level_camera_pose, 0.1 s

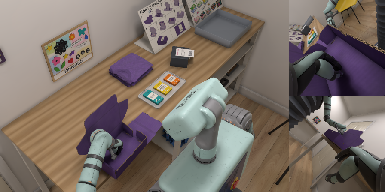R 148 1229 880, -60 76 -25, -70 -65 -30, 53, tips 13 7 104, 18 72 106, 4 72 105. L -132 1157 704, -12 98 -12, -59 -17 -79, 6, tips 13 -30 104, 18 -49 105, 4 -48 105. Base. Camera 1974, 0 73 68, 100 0 0
R537807470440576475430435470053t500500500i500500500m500500500 L467789426488598488441483421006t500500500i500500500m500500500 B500500500

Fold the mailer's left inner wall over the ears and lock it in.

Ri500500499 L473787428499599486440488421009i500494501m500499501
